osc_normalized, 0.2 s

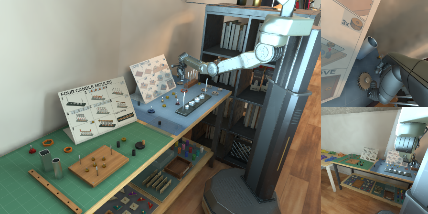R 314 -761 47, -18 3 -98, -8 -100 -1, 13, tips 22 33 128, 23 79 131, 7 52 89, -13 48 80. Base. Camera 957 1118 821, -21 -85 -47, -97 22 3

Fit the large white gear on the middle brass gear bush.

[-0.001, -0.002, -0.010, 0.000, 0.000, 0.000, 0.77, 0.000, 0.000, 0.000, 0.000, 0.000, 0.000, 0.000, 0.000, 0.000, 0.000, 0.000, 0.000, 0.000, 0.000, 0.000]
